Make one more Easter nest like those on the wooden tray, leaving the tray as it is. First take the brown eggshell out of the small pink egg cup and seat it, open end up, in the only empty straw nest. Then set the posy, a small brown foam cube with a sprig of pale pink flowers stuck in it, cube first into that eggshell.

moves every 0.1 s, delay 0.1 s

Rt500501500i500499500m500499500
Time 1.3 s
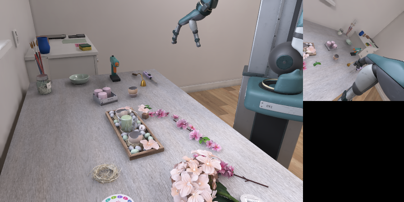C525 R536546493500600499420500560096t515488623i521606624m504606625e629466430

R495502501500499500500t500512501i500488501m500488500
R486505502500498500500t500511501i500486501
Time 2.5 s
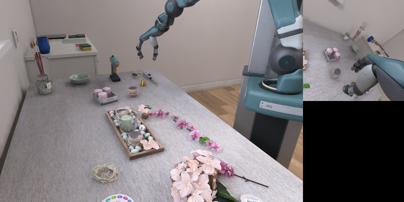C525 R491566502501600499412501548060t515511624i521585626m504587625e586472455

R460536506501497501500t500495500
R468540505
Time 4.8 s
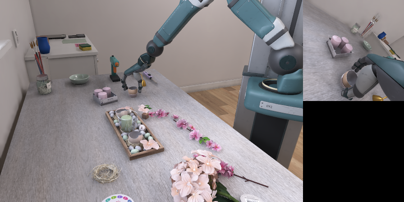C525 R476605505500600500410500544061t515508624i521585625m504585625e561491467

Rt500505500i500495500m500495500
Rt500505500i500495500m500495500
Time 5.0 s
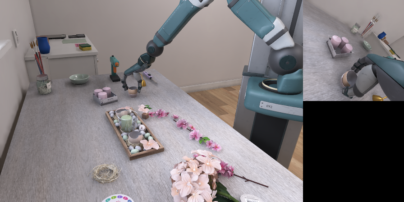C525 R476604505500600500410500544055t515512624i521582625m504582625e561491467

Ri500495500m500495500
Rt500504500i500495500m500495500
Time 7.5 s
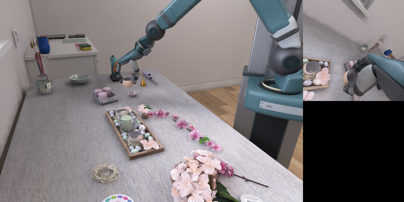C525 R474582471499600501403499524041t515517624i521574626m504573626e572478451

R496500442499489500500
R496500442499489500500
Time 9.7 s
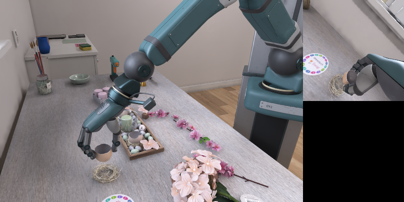C525 R468593369500600500409500459041t516517625i521574626m504573626e559491414

R500501500
R500507499500500501500
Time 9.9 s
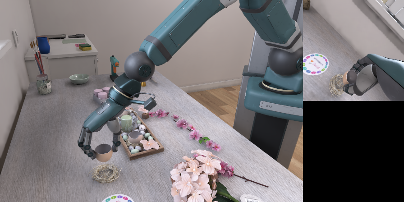C525 R468593368500600500409500459041t516517625i521574626m504573626e560491414

R501514499
R502520499
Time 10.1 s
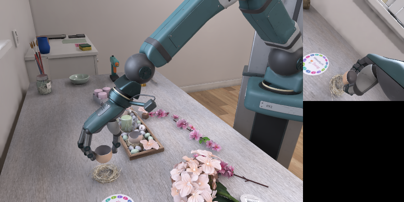C525 R468596368500600500409500459041t516517625i521574626m504573626e559492414

R501522499500500500500
R501519499
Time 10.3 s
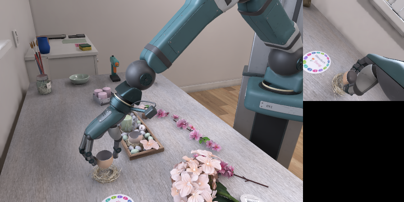C525 R468600368500600500409500459041t516517625i521574626m504573626e557494413

R500514500
R500510500
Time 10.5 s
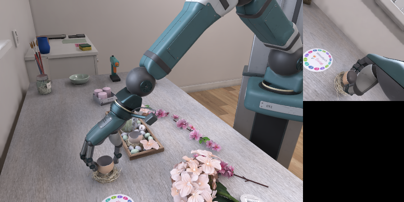C525 R468603368500600500409500459041t516517625i521574626m504573626e556495412

R500508500t500503500i500498500m500499500
R500505500t500501500i500499500
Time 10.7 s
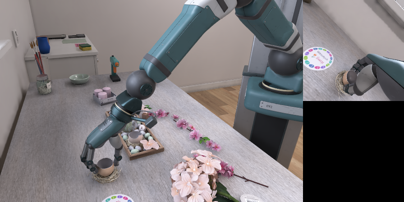C525 R468605368500600500409500459041t516517625i521574626m504573626e556496412

Rt500499500i500501500m500501500
Rt500497500i500503500m500503500
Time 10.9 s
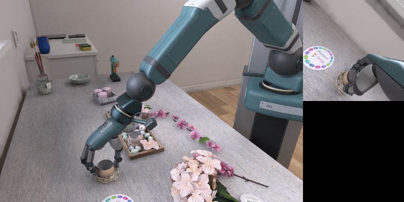C525 R468606368500600500409500459042t515517625i521574626m504573626e555497412

Rt500495500i500505500m500506500
Rt500492500i500509500m500509500
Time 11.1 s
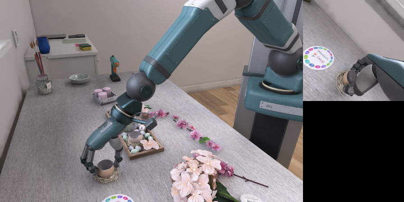C525 R468606368500600500409500459045t515515625i521576626m504575626e555497412

Rt500495500i500507500
Rt500498500
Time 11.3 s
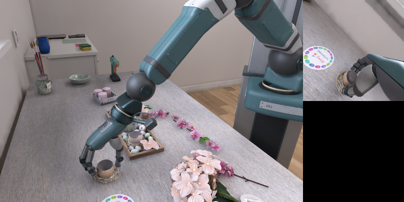C525 R468606368500600500409500459056t515510625i521581626m504581626e555497412

hold
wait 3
R500490500
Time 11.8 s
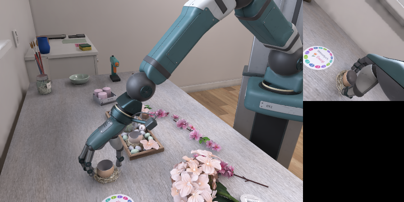C525 R468606368500600500409500459059t515510625i521583626m504583626e555497412

R501479500
R502465504
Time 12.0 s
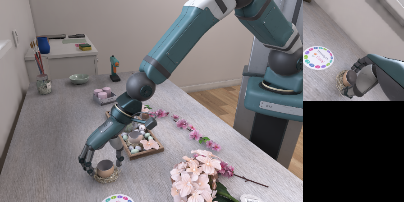C525 R468603368500600500409500459059t515510625i521583626m504583626e557495412

R503458510501500501500t500501500m500499500
R507460524501501502500t500505500i500498500m500498500
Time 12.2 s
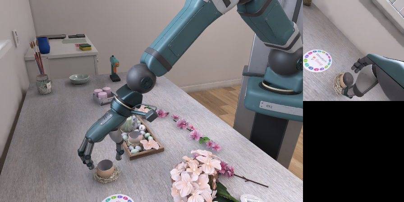C525 R469596369499600500409499459059t515510625i521583626m504583626e560490415

R512470539501502503500t500501500i500500499m500499500
R514483549502503504500i500499500
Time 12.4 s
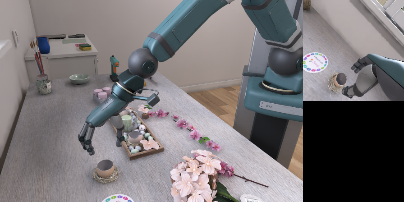C525 R471588375497600501409498460055t515512625i521583626m504582626e565484419

R515493554502504504500
R515499556502505504500
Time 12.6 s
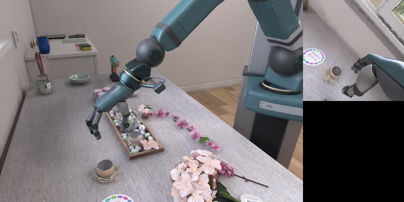C525 R474585385494600502408495462056t515512625i521583625m504582626e570480424

R515500556503505504500
R515500557503505504500
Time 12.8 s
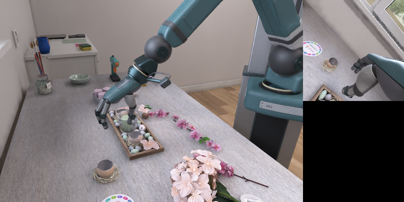C525 R476585394492600503407493464056t515511625i521582626m504582626e571478426

R516500557503506503500
R516500557504506503500
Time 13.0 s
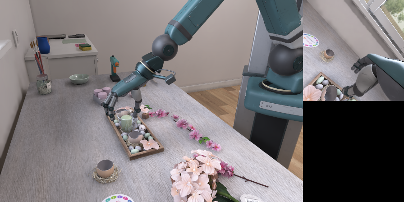C525 R479585405489599505406491468056t515511625i521582626m504582626e575476430

R515501557504507504500
R515501557504507504500
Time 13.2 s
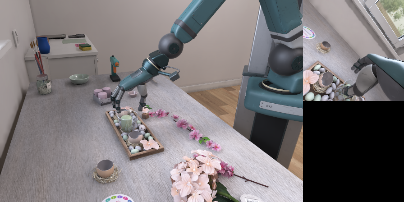C525 R483584419486599509404489473056t515511625i521582626m504582626e580473435

R515501557504508503500
R515506554504508503500
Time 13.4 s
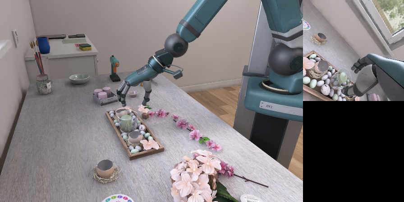C525 R486585431483598512404487477056t515511625i521582626m504582626e582471438

R513513550504507502500
R509520535503505502500
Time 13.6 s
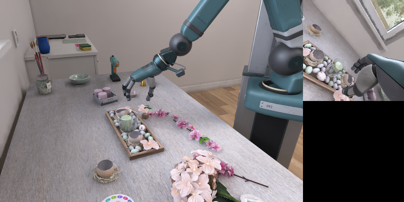C525 R489586441482597515403485483056t515511625i521582626m504582626e583471441

R505523520502503501500
R502516509
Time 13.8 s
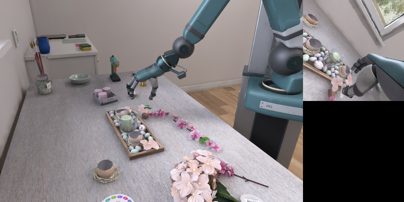C525 R491589447482597517402484485056t515511625i521582626m504582626e581472442

hold
R500500501
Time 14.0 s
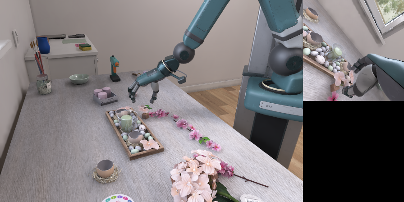C525 R491593449482597518402484486056t515511625i521582626m504582626e578473443

hold
R499501500
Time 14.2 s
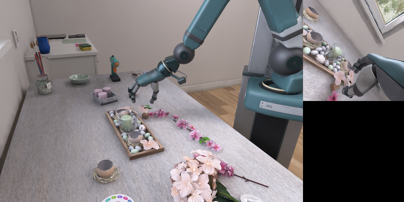C525 R491593449482597518402484486056t515511625i521582626m504582626e578473443

R499507501
R499514502500501500500
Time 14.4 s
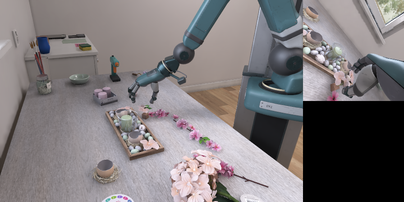C525 R491593449482597519402484486056t515511625i521582626m504582626e578473443

R499519502
R499518501
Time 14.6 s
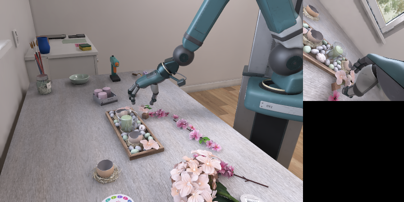C525 R491597449482597518402484486056t515511625i521582626m504582626e574476443

R499516500500500499500
R498513500
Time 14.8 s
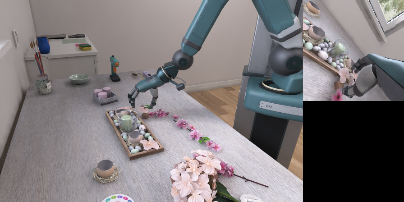C525 R491600449482597518402484487056t515511625i521582626m504582626e572477443

R498507499500500500500
hold
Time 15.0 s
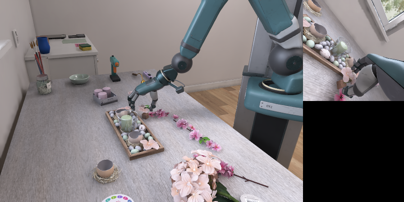C525 R490603449483597518402485487056t515511625i521582626m504582626e569479444

R500500500
Rt500505500i500495500m500493500
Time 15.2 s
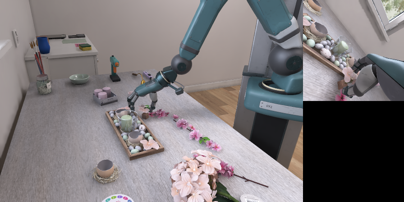C525 R490604449482597518402485486056t515511625i521582626m504582626e569479444

Rt500511500i500488500m500487500
Rt500511500i500488500m500487500
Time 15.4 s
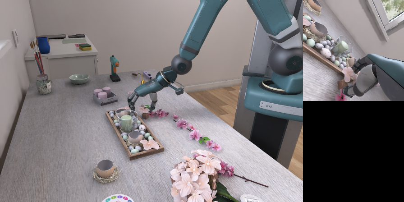C525 R490604449482597518402485486046t515516625i521577626m504576626e569479444

Rt500511500i500487500m500487500
Rt500511500i500493500m500494500
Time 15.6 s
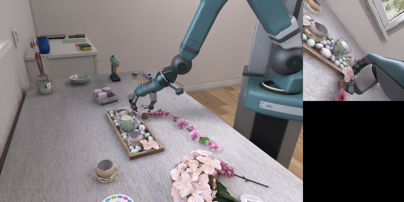C525 R490604449482597518402485486031t515522625i521569626m504568626e569479444

Rt500504499i500494499m500495499
Rt500505499
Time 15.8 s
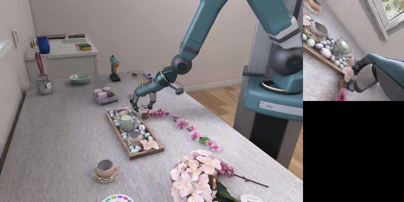C525 R490604449482597518402485486023t515527625i521566626m504565626e569479444

Rt500500499i500497499
Rt500503500i500499500
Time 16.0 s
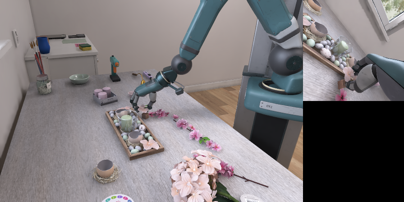C525 R490604449482597518402485486019t515529624i521563625m504563625e569479444

Rt500499500i500501500
Ri500501500
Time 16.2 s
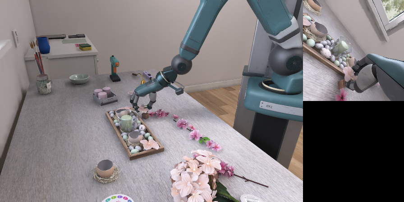C525 R490604449482597518402485486018t515529624i521563625m504563625e569479444

Rt499500500
Rt500501500
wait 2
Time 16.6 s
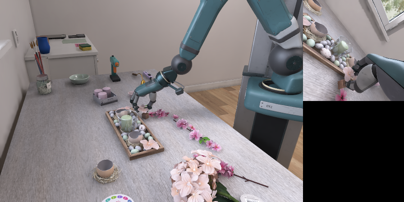C525 R490604449482597518402485486019t515530624i521564625m504563625e569479444

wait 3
R500491500
R500481500
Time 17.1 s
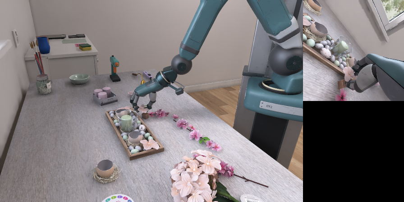C525 R490604449482597518402485486019t515530624i521564625m504563625e569479444

R500468498
R499460495500499500500
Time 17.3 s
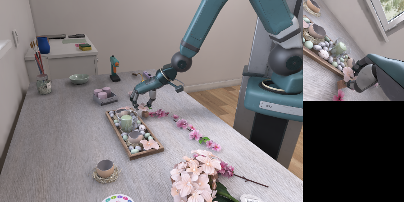C525 R490599449482597518402485486019t515530624i521564625m504563625e575475443

R496455486500497500500
R493456475500494500500
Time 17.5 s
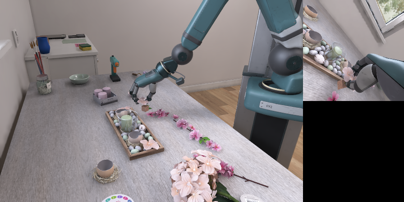C525 R490590448482597518402484485019t515530624i521564625m504563625e582472442

R489467462500491500500
R486480451500489500500
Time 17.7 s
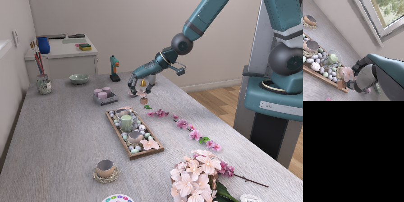C525 R488581442481597517403484481019t515530624i521564625m504563625e587470440

R484492445500489499500
R484498443499489500500
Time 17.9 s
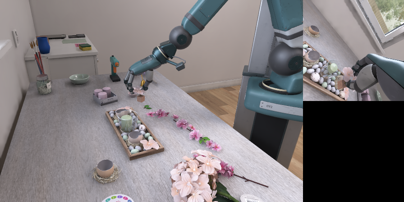C525 R485578432480597516405485473019t515530624i521564625m504563625e585470437

R484500443499489500500
R485500442500489500500
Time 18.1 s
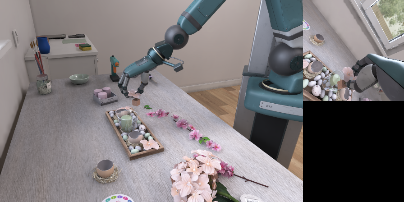C525 R482577423479597515407485467019t515530624i521564625m504563625e584471436

R485500442500489500500
R485501442500490501500
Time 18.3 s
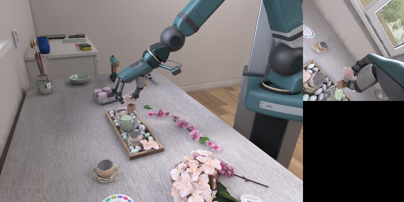C525 R478577409478597513410485458019t515530624i521564625m504563625e579473431

R484501442499490501500
R485501442499491500500
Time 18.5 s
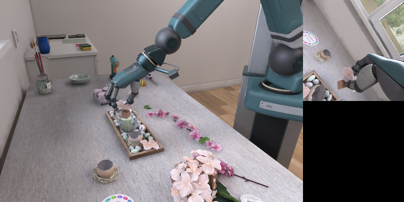C525 R475577398477597511414485452019t515530624i521564625m504563625e575476427

R485502442499491500500
R486506444500492500500
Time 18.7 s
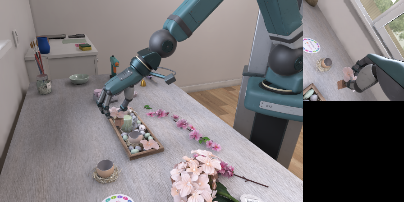C525 R472577389477597510416485448019t515530624i521564625m504563625e574477425

R487515451500493501500
R490523461499495501500
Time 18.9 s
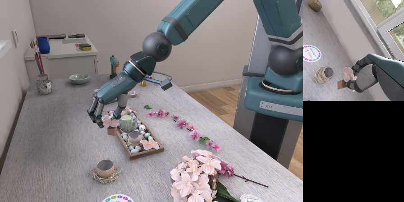C525 R468579375476597508420485442019t515530624i521564625m504563625e568483418

R494526476499497501500
R498524488
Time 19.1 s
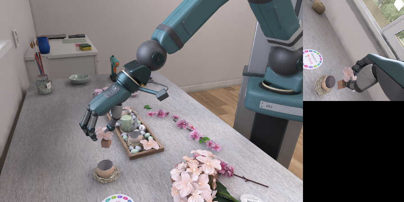C525 R466584368476597507422485439019t515530624i521564625m504563625e564487415

R500515496
R501505499500500500500
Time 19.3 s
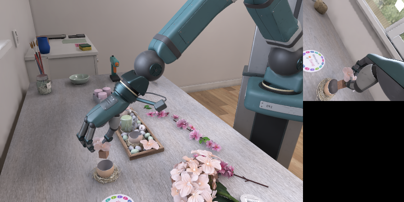C525 R466589366475597507423484439019t515530624i521564625m504563625e562489414

hold
hold
